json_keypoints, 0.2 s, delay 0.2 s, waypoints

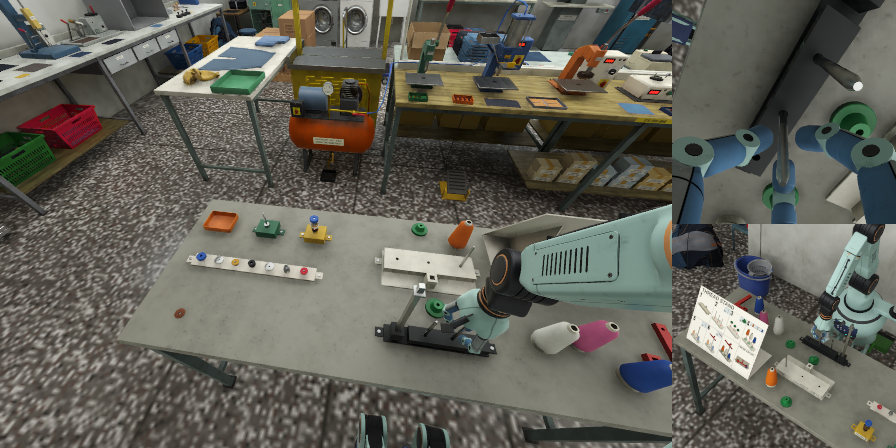R 282 -36 894, 0 0 -100, 100 1 0, 21, tips 0 -18 146, 16 9 146, -16 9 147. Base. Camera 52 222 1483, 65 10 -76, 15 -99 0
{"arm": {"points": [281.2, -35.6, 1014.0, 261.2, -35.9, 894.0, 301.9, -35.6, 894.1], "thumb": [0.0, -18.3, 146.4], "index": [15.7, 9.4, 146.2], "middle": [-16.1, 9.1, 146.6]}, "base": [0.0, 0.0, 0.000]}

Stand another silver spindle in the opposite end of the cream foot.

{"arm": {"points": [281.0, -35.3, 1010.0, 265.0, -36.0, 889.9, 298.1, -35.5, 890.1], "thumb": [0.0, -13.3, 146.4], "index": [12.7, 7.4, 146.2], "middle": [-12.1, 7.1, 146.6]}, "base": [-0.1, 0.2, 0.000]}
